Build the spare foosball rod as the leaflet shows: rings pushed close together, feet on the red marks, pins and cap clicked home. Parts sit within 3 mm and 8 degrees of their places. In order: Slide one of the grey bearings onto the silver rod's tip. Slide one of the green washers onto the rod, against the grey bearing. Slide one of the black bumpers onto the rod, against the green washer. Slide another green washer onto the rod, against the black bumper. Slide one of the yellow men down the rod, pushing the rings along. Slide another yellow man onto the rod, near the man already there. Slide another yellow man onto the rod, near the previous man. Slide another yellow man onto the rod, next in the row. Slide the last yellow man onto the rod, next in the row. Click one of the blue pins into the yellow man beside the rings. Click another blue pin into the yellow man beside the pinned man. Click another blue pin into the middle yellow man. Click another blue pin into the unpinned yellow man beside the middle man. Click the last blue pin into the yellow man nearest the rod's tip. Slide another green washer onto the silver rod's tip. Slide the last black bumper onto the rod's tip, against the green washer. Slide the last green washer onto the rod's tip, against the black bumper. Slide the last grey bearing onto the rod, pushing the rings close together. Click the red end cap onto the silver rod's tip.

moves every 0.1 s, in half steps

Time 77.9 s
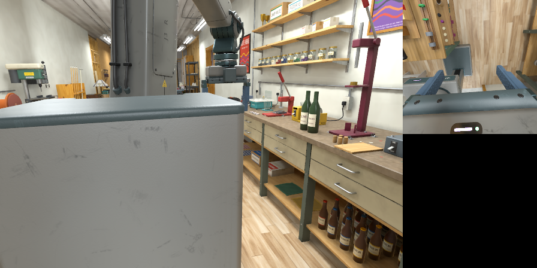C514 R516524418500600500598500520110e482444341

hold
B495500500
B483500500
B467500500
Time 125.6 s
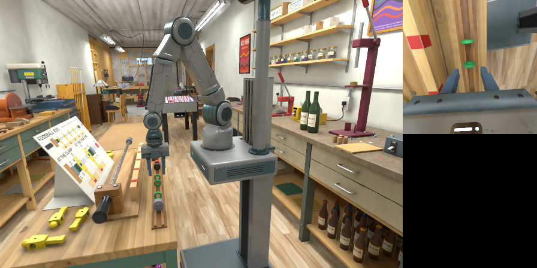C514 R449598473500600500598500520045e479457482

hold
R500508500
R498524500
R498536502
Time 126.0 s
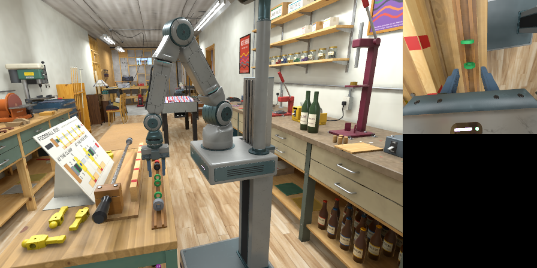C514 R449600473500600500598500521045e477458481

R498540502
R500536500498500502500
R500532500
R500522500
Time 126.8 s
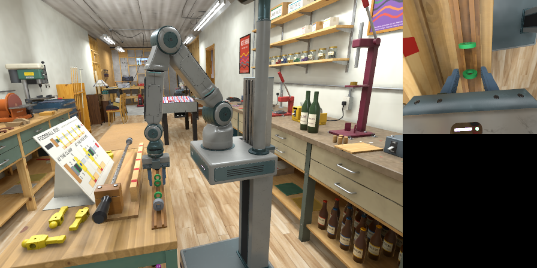C514 R449609473499600499598501520045e466465480

R500500500500500500460
R500500500500500500463
hold
R500486500
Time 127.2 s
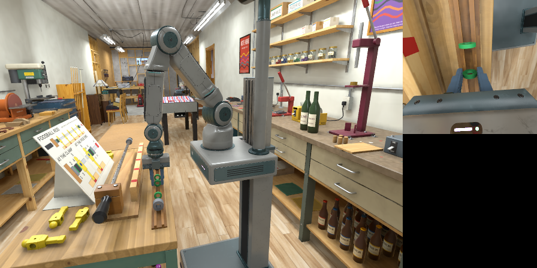C514 R449609473499600499598501521029e466465480

R500464502
R493446515
R483440535
R472446560
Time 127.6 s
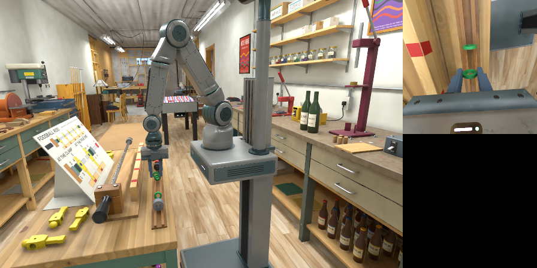C514 R448601475499600499598501521029e475458485

R461458582
R455470593
R452478598
R452482598
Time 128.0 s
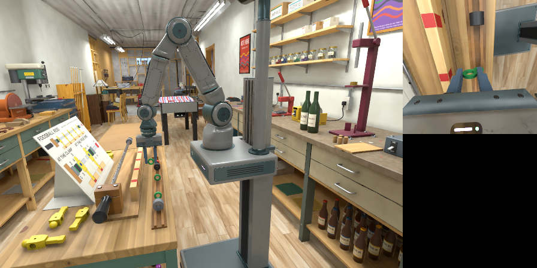C514 R438592496499600499598501520029e476454497

R454486599e482502551
R452486598e480504549
R452486598e479506543
R452484596e478510540
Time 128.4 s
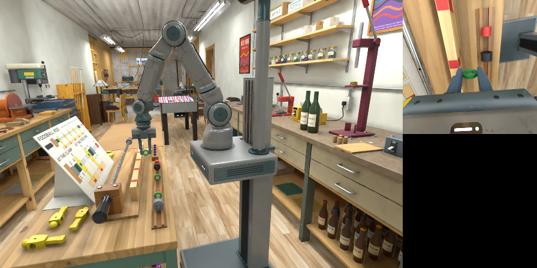C514 R427588517500600499598501521029e472455507

R454484597e478512540
R454486599e476514540
R452486598e474518540
R452484598e473520542
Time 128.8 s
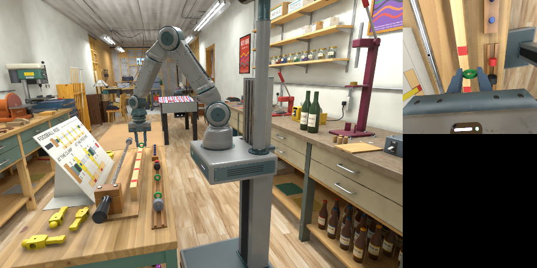C514 R418586536500600499598501520029e467458516

R454484599e473522542
R454486599e471524543
R452486596e469528543
R452484596e469532545
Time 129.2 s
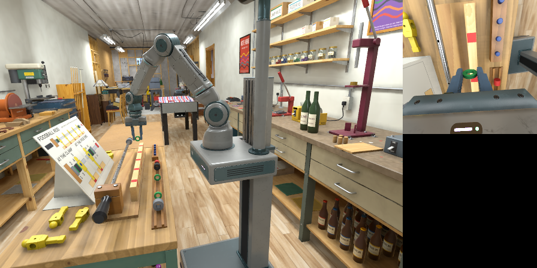C514 R406582560500600499598501520029e460464526

R454484599e470536547
R454486599e470538549
R454486599e469544551
R454486599e469548553
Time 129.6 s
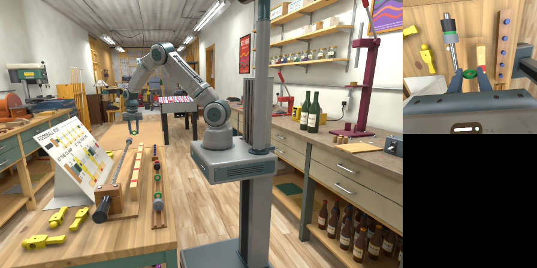C514 R396578582500600499598500520029e454472536

R454486599e471554555
R452490596e470562557
R452498595e469574561
R457514581e472578558
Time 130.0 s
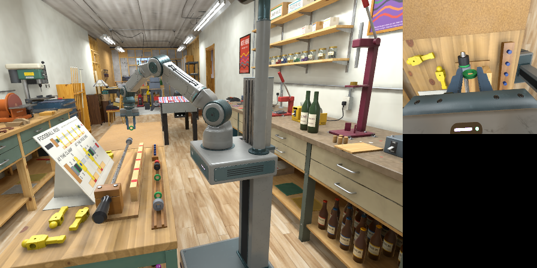C514 R387576600500600499598500520029e447486549

R465538560
R475560534
R486574507
R496570491
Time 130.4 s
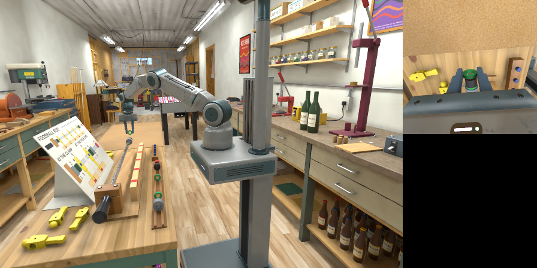C514 R380588611500600499598500520029e442501557

R501554486
R502532490
hold
R500502498
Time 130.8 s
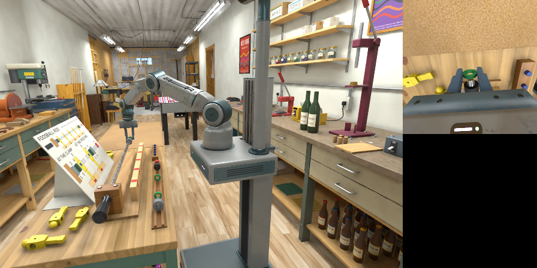C514 R380596609500600499598501520029e441503556

hold
hold
R503500495500500498500
R504500489
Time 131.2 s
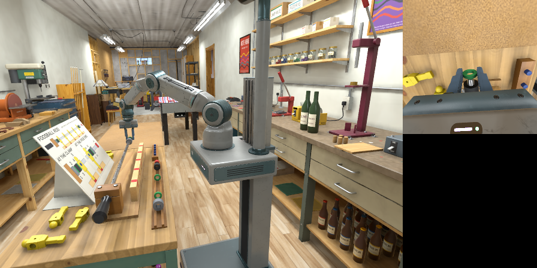C514 R380596608500600499598500520029e440502556

R504498482500502498500
R504498478
R505500475
R505500475
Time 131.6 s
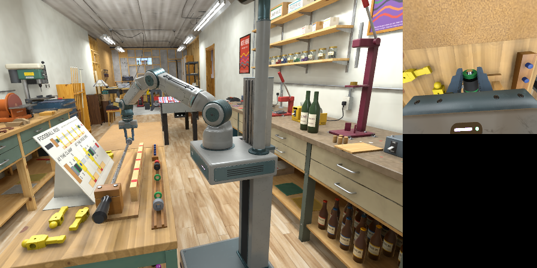C514 R381596604501600500598499519029e440499553

R504500482
hold
hold
R500500500
R500500500500500500513
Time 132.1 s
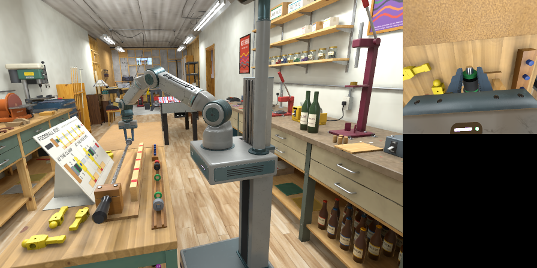C514 R382596602501600500598499519029e440498552

hold
hold
hold
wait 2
R500496500500498500500
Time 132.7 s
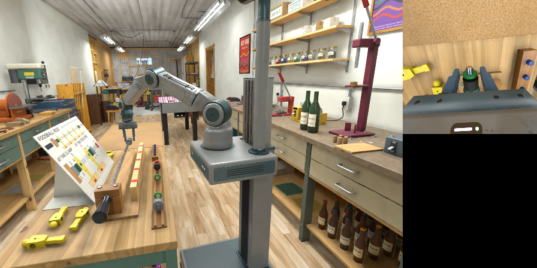C514 R382596602501600500598499520042e440498552

R500478500500490500500
R496460499502480500496
R482456496505462503500
R465466491507444504500
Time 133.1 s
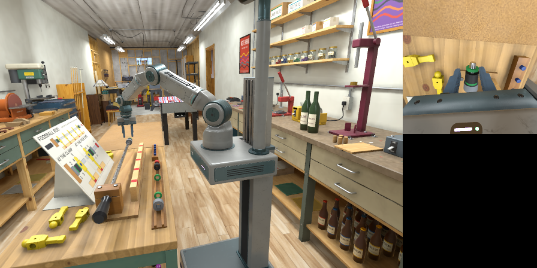C514 R379588602499600502591500541038e442494551

R447486487509430506500
R436504485511422508500
R432516484510418510500
R432522482508418510500
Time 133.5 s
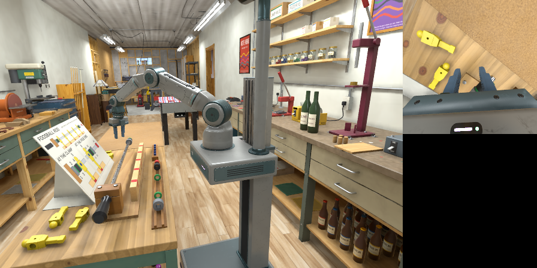C514 R365589598491599506553500585038e440498551

R434526483506418511500
R435530481504418513500
R436532481501418515500
R440534482499420514500
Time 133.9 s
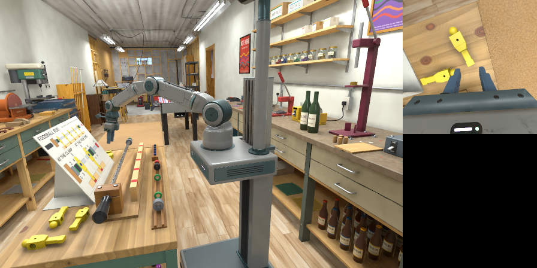C514 R351596594480598499494500600038e438509557

R454534485498432512500
R469532490498446510500
R485518495499470506500
R496506499500490502500
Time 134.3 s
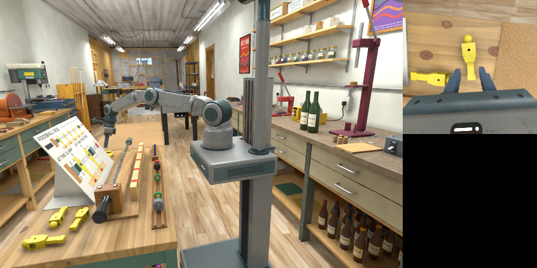C514 R345601592476597490462500592038e436524560

hold
hold
R498514500507500504492
R498530500513500505500
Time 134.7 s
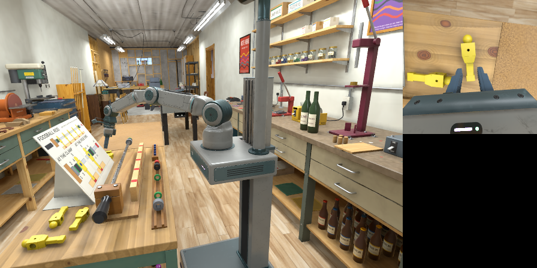C514 R345603592475597492461498592031e436523560

R498536498513500505500
R496534499509502504500
R498532500505502503500
R500528500
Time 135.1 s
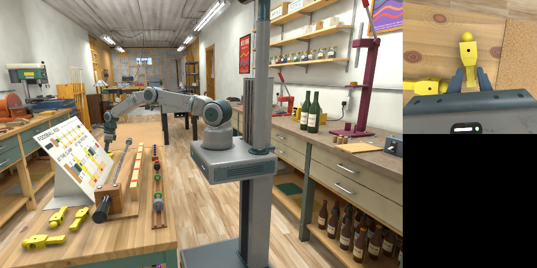C514 R345611592473596499462490592030e435522559

R500514500
hold
hold
R500500500500500500470
hold
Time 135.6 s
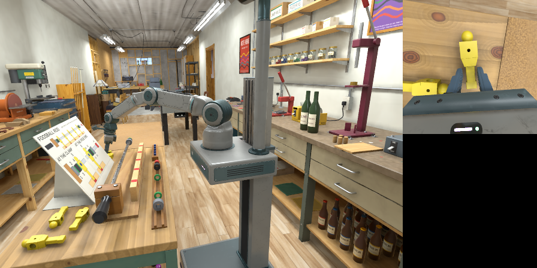C514 R344612592472596499462490592028e435523559

hold
hold
R502488500
R502470500
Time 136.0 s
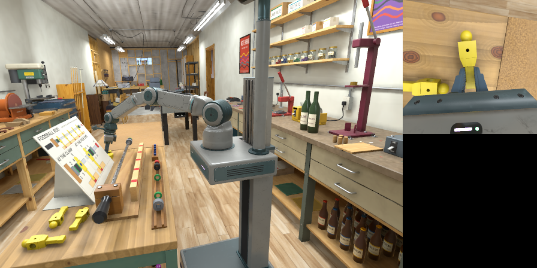C514 R345611592472596499462490592017e435522559

R508454512500502500500
R522452531498504498500
R540458555497506495500
R553468574497508495500
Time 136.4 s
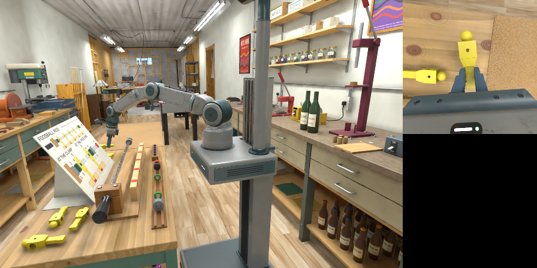C514 R349602599474597499464491593017e438516562

R561474582497510495500
R567478583495510495500
R573480576495510495500
R581478563497510495500
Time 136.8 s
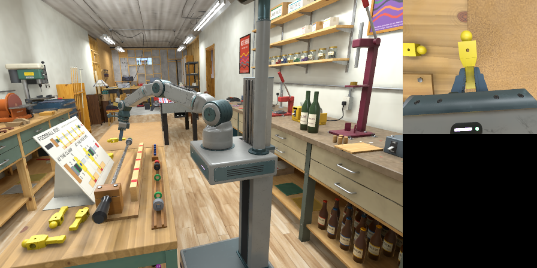C514 R364597616477597498471495596017e446513571

R589476536497510495500
R593474504497508495500
R585478482497508495500
R575488472497508495500
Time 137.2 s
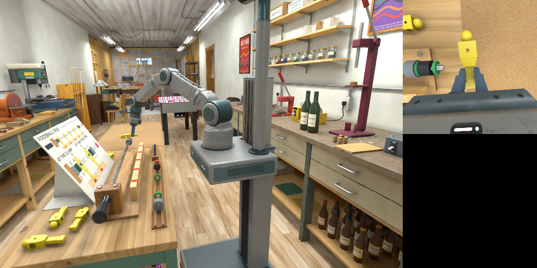C514 R381593620480598497477498597017e457496573

R554504474496506497500
R528516481
R509518487
R501510494
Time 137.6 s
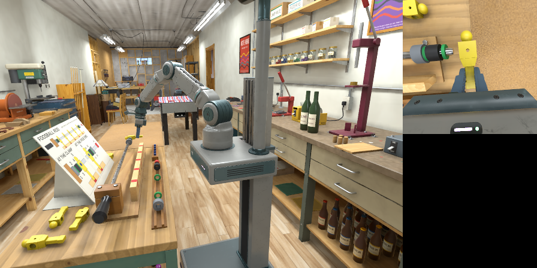C514 R390594615481598496480500598017e461491572

hold
R500500500
hold
R501500496502500498500
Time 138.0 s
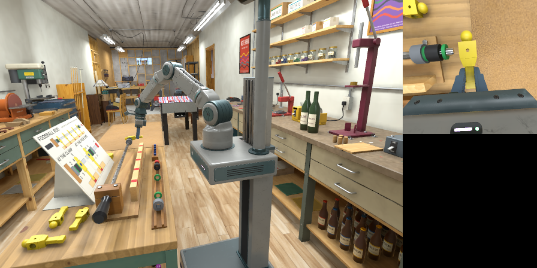C514 R390595615481598496480500598017e461491572

R502500490507502497500
R504498482509502498500
R504498480
R505498476
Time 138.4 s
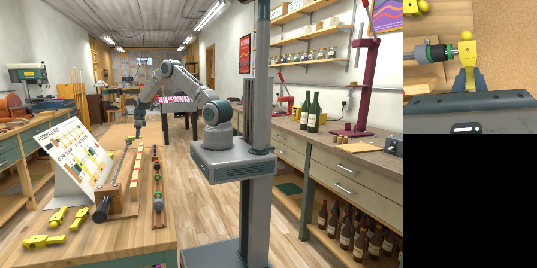C514 R391595612482598501481496598017e459488568

R505500475
R506500471
R506500471
R506500471
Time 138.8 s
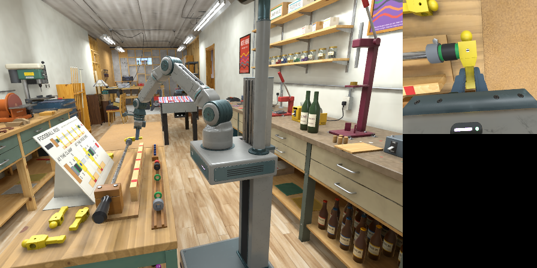C514 R392595606482598501481496598017e460484565

R507500467
R509500453
R513500433
R517500414
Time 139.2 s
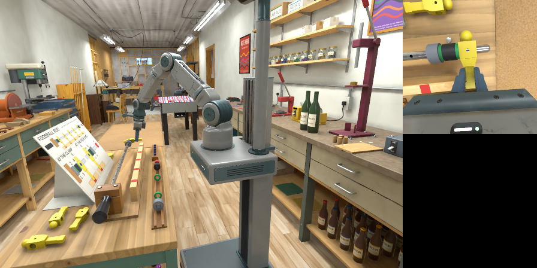C514 R394595595482598501481495598017e461479560

R520500400
R521500394
R522500392
R522500392
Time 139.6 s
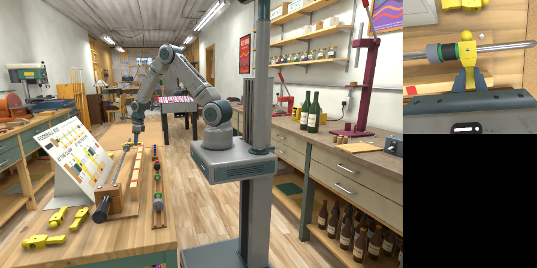C514 R398595576482598501481495598017e461471548

R521500394
R521500394
R521500394
R521500394
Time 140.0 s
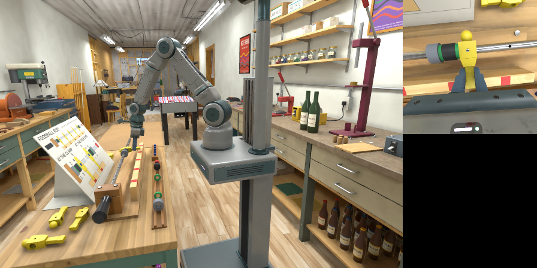C514 R403595550482598501481495598017e462465535

R521500394
R523500395
R524500393
R524500393
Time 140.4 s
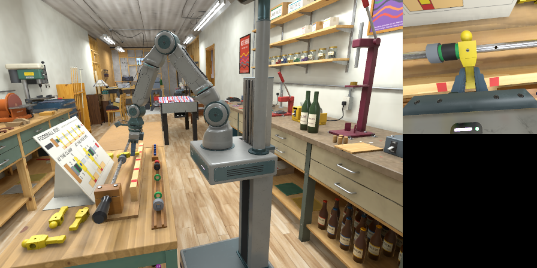C514 R407595530481598501481495598017e462461520

R524500393
R523500395
R524500393
R524500393
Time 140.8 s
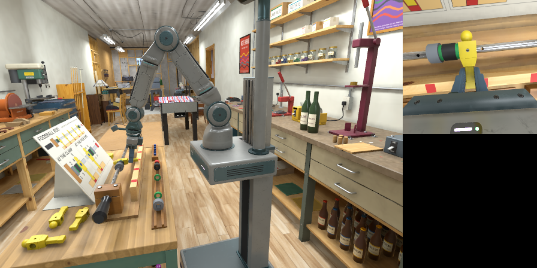C514 R412595506482598501481496598017e465460504

R524500393
R524500393
R526500393
R526500393
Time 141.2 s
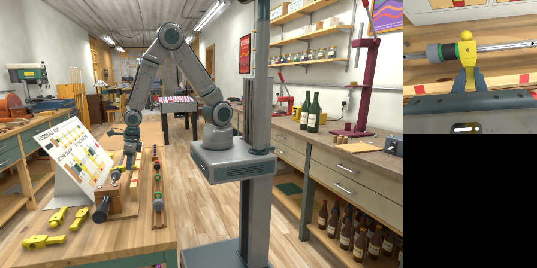C514 R417595480481598501481496598017e470460487

R525500395
R522500409
R518500428
R515502448499498504500
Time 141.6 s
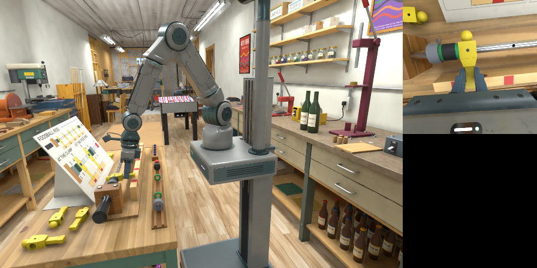C514 R421595461481598501481495598017e475462474

R513504456498498508500
R510504469498500508500
R509502485
R507500497
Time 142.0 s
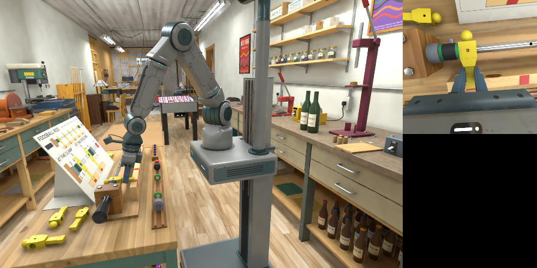C514 R422595455475597500481495598017e479463469

hold
hold
R502500498
R498500498
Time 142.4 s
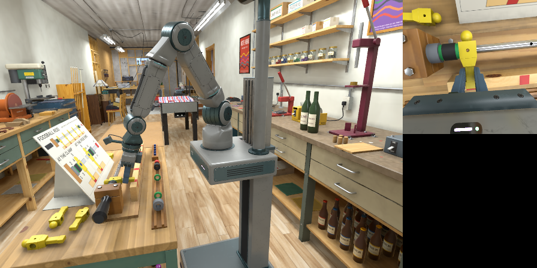C514 R422595454476597500481495598017e479463469

hold
R498502500500500500513
hold
hold
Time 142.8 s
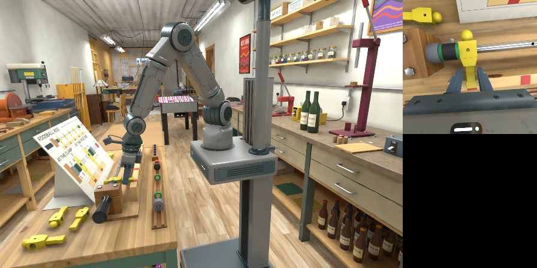C514 R422596454476597500481495598030e478463468

hold
R498496502
R498474500
R497452495498500500508
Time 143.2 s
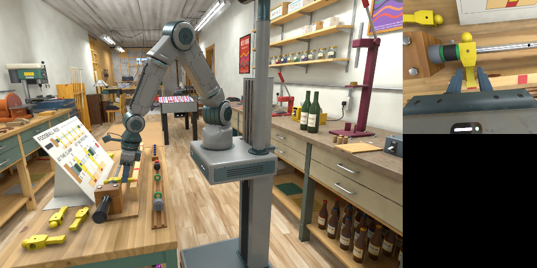C514 R422594454476597500481495598030e480462470

R490436480498500498500
R477436461
R462452435500502498500
R451470417498502498500
